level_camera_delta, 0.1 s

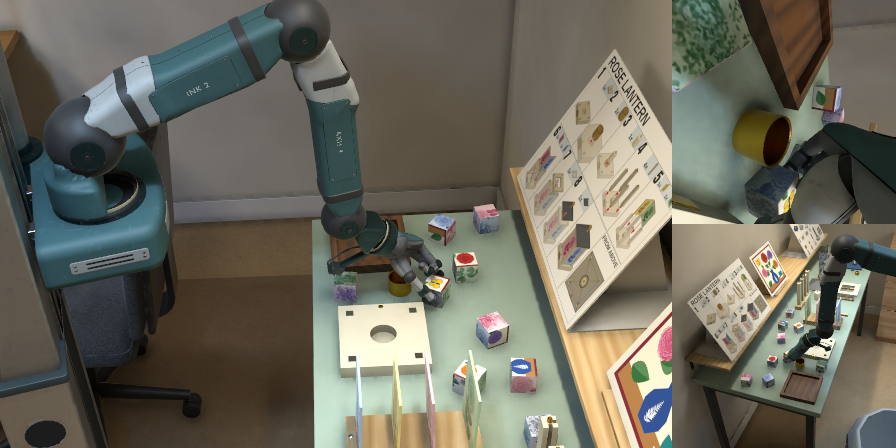R 133 1103 1254, 60 68 -43, 39 21 89, 31, tips 15 15 124, 15 79 126, 6 43 73. Base. Camera 1129, -2 60 80, 100 4 0

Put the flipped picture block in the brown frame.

R500488500500501500500t500500500i500500500m500500501 B500500500
